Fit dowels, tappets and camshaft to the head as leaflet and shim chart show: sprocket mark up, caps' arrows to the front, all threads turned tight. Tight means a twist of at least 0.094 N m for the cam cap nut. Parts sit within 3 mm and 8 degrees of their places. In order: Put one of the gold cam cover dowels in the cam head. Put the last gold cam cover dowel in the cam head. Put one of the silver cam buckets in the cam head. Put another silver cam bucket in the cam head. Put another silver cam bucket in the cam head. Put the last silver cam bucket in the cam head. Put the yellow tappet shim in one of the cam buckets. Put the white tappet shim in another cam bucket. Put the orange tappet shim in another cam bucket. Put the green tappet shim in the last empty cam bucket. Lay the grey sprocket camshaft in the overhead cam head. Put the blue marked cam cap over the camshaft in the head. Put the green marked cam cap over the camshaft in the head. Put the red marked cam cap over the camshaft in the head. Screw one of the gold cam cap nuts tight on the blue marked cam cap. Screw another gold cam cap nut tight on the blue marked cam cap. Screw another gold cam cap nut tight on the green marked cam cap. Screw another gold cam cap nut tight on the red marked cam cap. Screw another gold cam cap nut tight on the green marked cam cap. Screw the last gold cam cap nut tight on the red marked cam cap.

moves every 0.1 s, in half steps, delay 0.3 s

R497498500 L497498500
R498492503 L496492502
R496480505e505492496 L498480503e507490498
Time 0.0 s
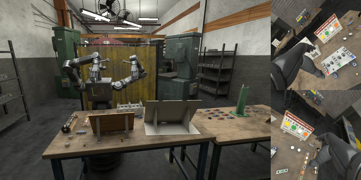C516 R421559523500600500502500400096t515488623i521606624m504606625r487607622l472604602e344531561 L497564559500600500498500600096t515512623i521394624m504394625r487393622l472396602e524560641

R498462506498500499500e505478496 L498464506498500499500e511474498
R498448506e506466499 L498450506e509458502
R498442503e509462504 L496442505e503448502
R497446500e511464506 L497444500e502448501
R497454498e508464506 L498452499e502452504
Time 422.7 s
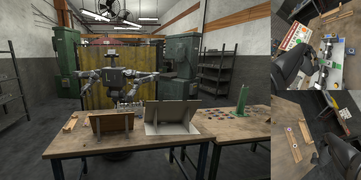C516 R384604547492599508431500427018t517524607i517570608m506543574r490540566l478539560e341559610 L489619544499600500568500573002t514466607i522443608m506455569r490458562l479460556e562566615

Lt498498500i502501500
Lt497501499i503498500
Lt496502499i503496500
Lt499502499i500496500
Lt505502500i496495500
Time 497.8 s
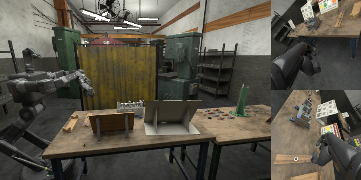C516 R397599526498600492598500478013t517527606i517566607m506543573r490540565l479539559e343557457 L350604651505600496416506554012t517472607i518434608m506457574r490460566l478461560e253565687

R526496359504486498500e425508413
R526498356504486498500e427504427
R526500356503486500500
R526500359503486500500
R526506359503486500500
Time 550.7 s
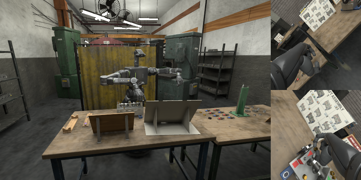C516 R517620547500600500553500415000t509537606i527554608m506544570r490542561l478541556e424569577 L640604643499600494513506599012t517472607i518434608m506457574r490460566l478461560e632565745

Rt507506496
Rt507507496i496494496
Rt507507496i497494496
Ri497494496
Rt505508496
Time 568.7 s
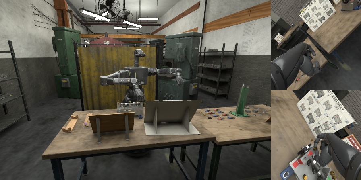C516 R517620548500600500553500415000t511535606i523557609m506544570r490542561l478541556e424569577 L640604643499600494513506599012t517472607i518434608m506457574r490460566l478461560e632565745

Rt504499499i498501499
Rt504498499i498504499
Rt503498499
Rt499499500i502503500
Rt493500500i507500500
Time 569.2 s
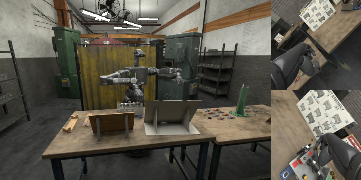C516 R517620547500600500553500415003t517533606i519559609m506544570r490542561l478541556e424569577 L640604643499600494513506599012t517472607i518434608m506457574r490460566l478461560e632565745

Rt489502500i510497500
Rt490503500i508496500
Rt496504500i503495500
Rt502506499i498493498
Rt506509498i495491497
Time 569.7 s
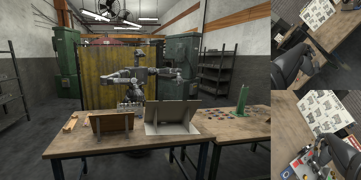C516 R517620548500600500553500415004t510533606i527560609m506544570r490542561l478541556e424569577 L640604643499600494513506599012t517472607i518434608m506457574r490460566l478461560e632565745

Rt507507498i495493497
hold
Rt506506497
Rt506506496i496494496
Rt507506496
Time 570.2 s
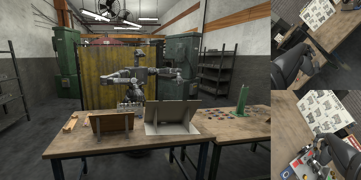C516 R517620548500600500553500415000t510537607i526555609m506544570r490542561l478541556e424569577 L640604643499600494513506599012t517472607i518434608m506457574r490460566l478461560e632565745

Rt508506496i496494496
Rt508507496i497494496
Ri497493496
Rt507508496
Rt504500499i498500499
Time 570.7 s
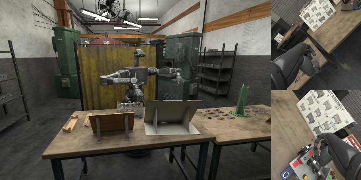C516 R517620547500600500553500415001t513535607i522557609m506544570r490542561l478541556e424569577 L640604643499600494513506599012t517472607i518434608m506457574r490460566l478461560e632565745

Rt504499499i499502499
Rt504498499i499504499
Rt501498499i501503499
Rt495499500i505501500
Rt490501500i509498500
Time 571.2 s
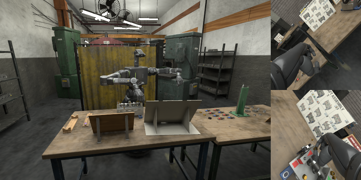C516 R517620547500600500553500415004t518533606i518560609m506544570r490542561l478541556e424569577 L640604643499600494513506599012t517472607i518434608m506457574r490460566l478461560e632565745

Rt489503500i509496500
Rt493504500i505496500
Rt500505499i500494499
Rt505508498i496492497
Rt507509498i495491497
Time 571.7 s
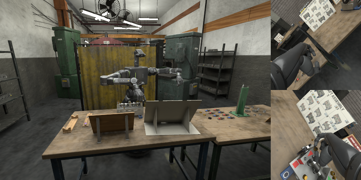C516 R517620547500600500553500415003t508534606i528559608m506544570r490542561l478541556e424569577 L640604643499600494513506599012t517472607i518434608m506457574r490460566l478461560e632565745

Rt507506498i496494497
hold
hold
Rt506506497i495494496
Rt506506496
Rt507506496i496494496
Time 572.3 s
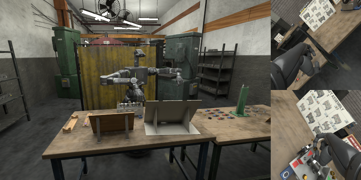C516 R517620547500600500553500415000t510536607i526555609m506544570r490542561l478541556e424569577 L640604643499600494513506599012t517472607i518434608m506457574r490460566l478461560e632565745

Rt507507496i497494496
hold
Rt506507496
Rt502499499i500501499
Rt501498499i501504499
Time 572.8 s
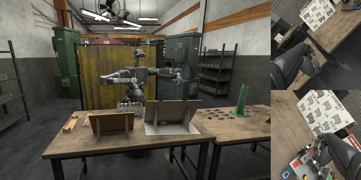C516 R517620548500600500553500415001t513535606i521558609m506544570r490542561l478541556e424569577 L640604643499600494513506599012t517472607i518434608m506457574r490460566l478461560e632565745

Ri502504499
Rt498499500i504502500
Rt495500500i506499500
Rt492502500i506497500
Ri504496500
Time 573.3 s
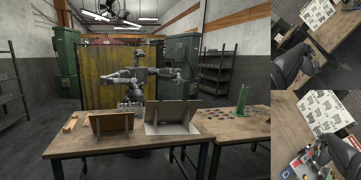C516 R517620548500600500553500415005t515533606i522562608m506544570r490542561l478541556e424569577 L640604643499600494513506599012t517472607i518434608m506457574r490460566l478461560e632565745

Rt498504500i500495500
Rt504507499i497493498
Rt507509498i495491497
Rt507506498
Ri496494497
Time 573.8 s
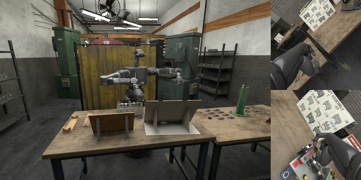C516 R517620547500600500553500415000t507536606i528556608m506544570r490542561l478541556e424569577 L640604643499600494513506599012t517472607i518434608m506457574r490460566l478461560e632565745

hold
Rt505506497
hold
Ri496494496
Rt506506497
hold
Ri497494496
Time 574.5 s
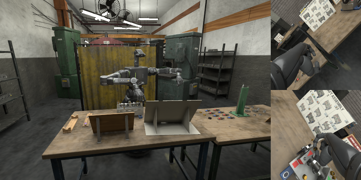C516 R517620547500600500553500415000t510536606i526555609m506544570r490542561l478541556e424569577 L640604643499600494513506599012t517472607i518434608m506457574r490460566l478461560e632565745

Rt503507496
Rt501503498i500498498
Rt498499499i502502499
Rt498498500i503504500
Rt500498500i500505500
Rt504498500i496504500
Rt508498500i493503500
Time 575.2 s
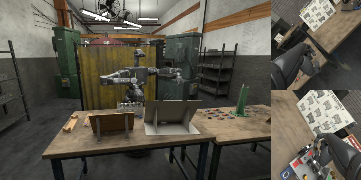C516 R517620548500600500553500415001t510535606i526557608m506544570r490542561l478541556e424569577 L640604643499600494513506599012t517472607i518434608m506457574r490460566l478461560e632565745

Rt508498500i493502500
Rt499500500i501500500m500500501
Rt500499500i498501499m500499504r500498503l500500501
Rt501498500i498501499m500499504l500500502
R500498500498498499500i497502499r500498504
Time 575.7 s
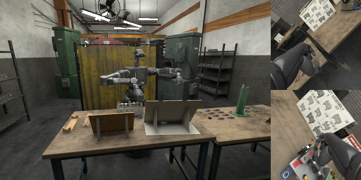C516 R517620548500600500553500415007t517532606i519563608m506544570r490542561l478541556e424569577 L640604643499600494513506599012t517472607i518434608m506457574r490460566l478461560e632565745

R498500499495480496500r500500502
R497502500490458493500i499501500l501498502
R494502501492446494500
R497500500496444495500l501499501
R500498500500444497500
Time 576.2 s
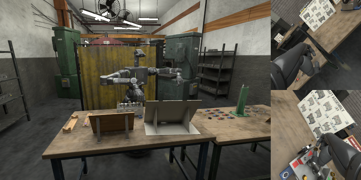C516 R517620547501600498561497421009t518530606i518564607m506543574r490540566l478540558e421569579 L640604643499600494513506599012t517472607i518434608m506457574r490460566l478461560e632565745

R501498498500446500500t500502500i500498500
R501498498500464500500t500505500i501495500
hold
R500500500501496498500i501495500
Rt500497500i500495500
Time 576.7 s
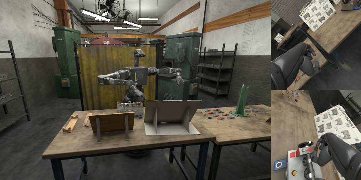C516 R517621547505600497591494458008t518531606i518564608m506543574r490540566l479539560e418569581 L640604643499600494513506599012t517472607i518434608m506457574r490460566l478461560e632565745

R498498499500500500500t500500499i500498499
Rt501508496i501493495m500500498r500500498l500500498
Rt502514493i503487492m500500497r500500497
Rt501510495i502490494m500500497r500500497l501500497
Rt501511495i502488494m500500497r500500497
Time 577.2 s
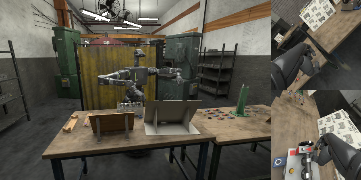C516 R517620547506600498592494461004t518532606i518559608m506543574r490540566l479539560e418569581 L640604643499600494513506599012t517472607i518434608m506457574r490460566l478461560e632565745

R499500502500502500500t501513494i502486493m500500497r500500497l501501497
R499500502500514500500m500500497r500500497
R499500502500530500500t501514492i503486491m500500497r500500497l500500498
R499500502500538500500t502516491i503485490m500500497r500501497l500500498
R499500502500540500500i503484490m500500497l500500498
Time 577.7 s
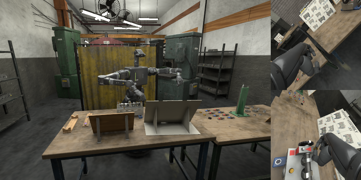C516 R517620547506600497591494459002t518534606i519558608m507543569r490540561l479540555e418569581 L640604643499600494513506599012t517472607i518434608m506457574r490460566l478461560e632565745

R497500500500540500500t503516491m500500497r500501498l500501498e506498495
R497500500500540500500m500501498
R496500499500542500500
R496500499500542500500t506516490m500501499r499501499l500501499
R496500499500542500500
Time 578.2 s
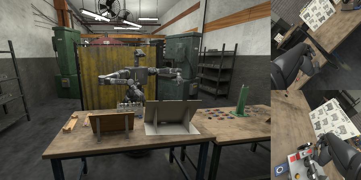C516 R517620547505600496573494432001t515534606i518558608m507544564r491541557l479540552e419569580 L640604643499600494513506599012t517472607i518434608m506457574r490460566l478461560e632565745

R494500501500542500500
R496500502500542500500
R499500502500540500500
R500500503500526500500
R500500503500512500500
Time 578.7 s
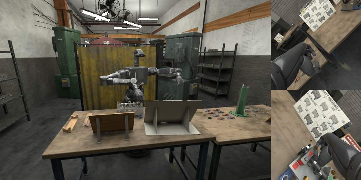C516 R516620547503600494544493410002t516534606i518558608m507545563r490542556l478542551e425571576 L640604643499600494513506599012t517472607i518434608m506457574r490460566l478461560e632565745

hold
R502500501
hold
Rt503510495i502491495
R503500502500500500500t500501500i500499500
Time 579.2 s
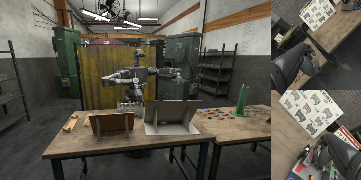C516 R516620547502600494529493404002t516534606i518558608m507545563r490542556l478542551e428572575 L640604643499600494513506599012t517472607i518434608m506457574r490460566l478461560e632565745

Rt500499500i500501500
Rt500498500i500502500
R502500501500488500500t500497501i500502500e493490502
R502498501500466500500t500496501i499502500
R498498499500448500500t500495500i499505499m500499504r500499502l500499502
R498498499500438500500t501498499i499504499m500498507r500498506l501498505
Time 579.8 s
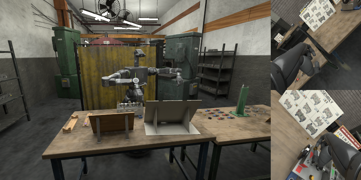C516 R517621548502600494531493405006t516532606i518561609m507545563r490542556l478542551e428571575 L640604643499600494513506599012t517472607i518434608m506457574r490460566l478461560e632565745

R498500499500438500500m500498507l500499504
R500498497501438498500t501501500m500500506
R500498497501438498500m500501505r500500502l500500502
R500498497500438497500r500500502
R501498498498448499500i500499500r500500502
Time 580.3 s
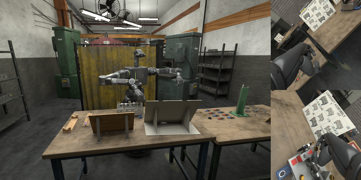C516 R517621548504600496573494432010t517529606i517565608m507543571r490540562l478540555e419569580 L640604643499600494513507599012t517472607i518434608m506457574r490460566l478461560e632565745

R501498498498470499500r500500502l500500502
Rr500500502
Rr500500502
Rl501500501
hold
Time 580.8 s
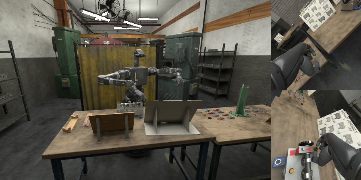C516 R517620547506600497592493461010t517529606i518565608m507544574r490540565l478540558e418569581 L640604643499600494513506599012t517472607i518434608m506457574r490460566l478461560e632565745

Rl501499501
hold
R499500502
hold
R497500500
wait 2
Rt500502500i500498500
Rt501505500i501495500
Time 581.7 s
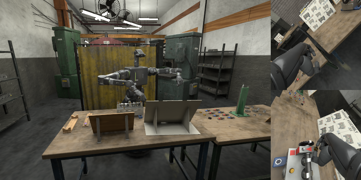C516 R517621548506600497592493461010t517529606i518564608m507544574r490540566l479539560e417569581 L640604643499600494513506599012t517472607i518434608m506457574r490460566l478461560e632565745

hold
Rt500503500i500495500
Rt500502500i500500499
Rt500502498i501495497m500500499r500500499l500500499
Rt501509494i502488493m500500497r500500497l500500497
Rt502515491i503483490l501500497
Rt502514492m500500497r500500497
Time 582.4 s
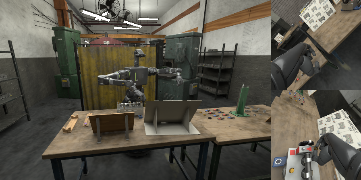C516 R517621547506600497592493461003t518534606i518560607m507544573r490540566l479539559e417569581 L640604643499600494513506599012t517472607i518434608m506457574r490460566l478461560e632565745

R499498502t502516491i504483490m500500497r500500497l501501497
R500498503500502500500i502483490m500500497
R499498502500514500500m500500497r500500497l500500498
R499498502500530500500m500500497r500501497l500500498
R499500502500538500500
R499500502500540500500m500500497r500501498l500501498e502496497
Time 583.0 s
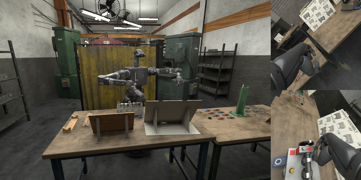C516 R517621547506600497591493460002t518534606i518559608m507544568r490540561l479540555e417569581 L640604643499600494513506599012t517472607i518434608m506457574r490460566l478461560e632565745

R499498502500542500500
R499498502500542500500m500501498r500501498
R499498502500540500500
R498498503500540500500m500501499l500501499
R496498502500542500500r499501499
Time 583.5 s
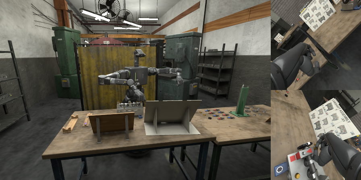C516 R517621547504600495573494431001t516535606i519558608m507544564r490541558l479540552e419569580 L640604643499600494513506599012t517472607i518434608m506457574r490460566l478461560e632565745

R496500502500542500500
R496500502500542500500
R497498500500498500500
Rt508516491r500501500
hold
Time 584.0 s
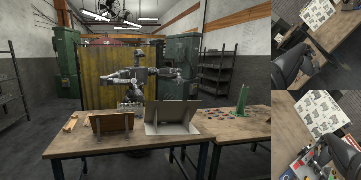C516 R517621548503600494544493410002t514535606i519559608m507545563r490542556l478541551e426571576 L640604643499600494513506599012t517472607i518434608m506457574r490460566l478461560e632565745

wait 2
Rt505515491i503486491
R500496503t502507497i501493497
Rt500499500i501500500
R500494503i500501500
R500484503t500498500i500502499
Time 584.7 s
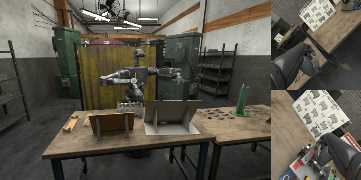C516 R517621547503600494548493412002t516535606i518558608m507545563r490543556l478541551e424570577 L640604643499600494513506599012t517472607i518434608m506457574r490460566l478461560e632565745

R494470498t500497500i500502500
R474468485500506500500t500496500i500504500
R446470469500510500500t501496501i499506500m500499505r500498503l500500503
R415480453503516500500t501497500m500499506r500497504l500499503
R393488442503520500500t501498500m500500506r500498506l501498506
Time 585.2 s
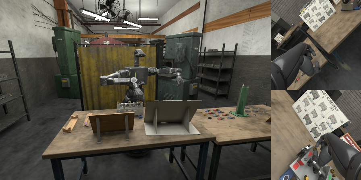C516 R516617547503600494548493412006t516532606i519561608m507545563r490543556l478542551e422569578 L640604643499600494513506599012t517472607i518434608m506457574r490460566l478461560e632565745

R385496436503520500500t501499500m500500506l500499503
R381500435503520500500m500499505l500500503
R381502432503522500500r500500502l500500502
R381504432502522501500r500500502
R381510435502522501500r500500502
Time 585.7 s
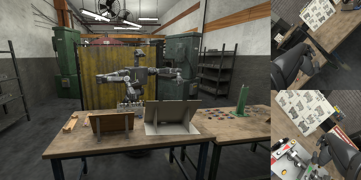C516 R495613536503600495535495407013t517528606i518566608m507544570r490540562l478540556e410567587 L640604643499600494513507599012t517472607i518434608m506457574r490460566l478461560e632565745

R381512435502522501500r500500502l501500501
R384516435502522501500m500500501
R382518434502522501500
R382524434502522501500l500499501
R384530435502522501500
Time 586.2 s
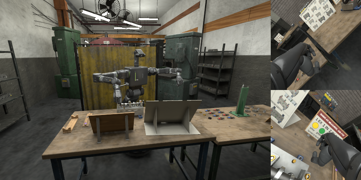C516 R461616518502600498515497401012t517528606i518566608m507543574r490540566l479540559e399564598 L640604643499600494513507599012t517472607i518434608m506457574r490460566l478461560e632565745

R387538437502522501500
R391544438500522503500
R395558440500520503500e522510471
R404570445499518502500
R425578456499514502500
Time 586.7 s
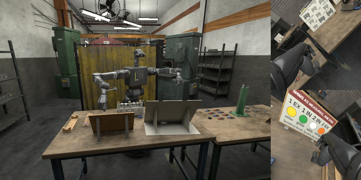C516 R431624501501600500496500400012t517528606i518566608m507543574r490540566l478539560e401566597 L640604643499600494513506599012t517472607i518434608m506457574r490460566l478461560e632565745

R449588471500510503500
R476570485499506502500
R494548495
R503522500
hold
